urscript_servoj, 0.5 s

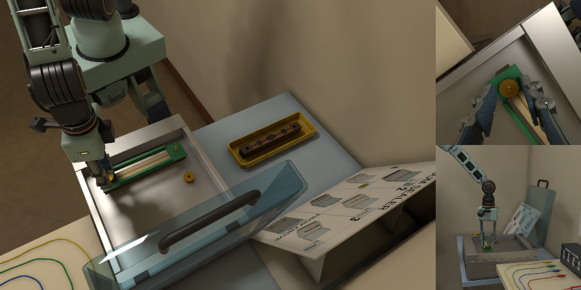R joints 48 20 22 119 -11 43 -81, 386 -195 169, 0 1 -100, -88 47 1, 37. Torso joints 364. Base. Camera 820 -252 805, -43 39 -81, 63 77 4
servoj([0.8343, 0.3542, 0.3816, 2.0822, -0.1842, 0.7445, -1.4135])
rq_move(187)
set_torso([0.364])
set_base([0.000, 0.000, 0.0000])

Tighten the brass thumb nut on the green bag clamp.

servoj([0.9661, 0.3796, 0.5354, 2.0809, -0.2675, 0.7574, -2.0986])
rq_move(194)
set_base([0.000, 0.000, 0.0002])
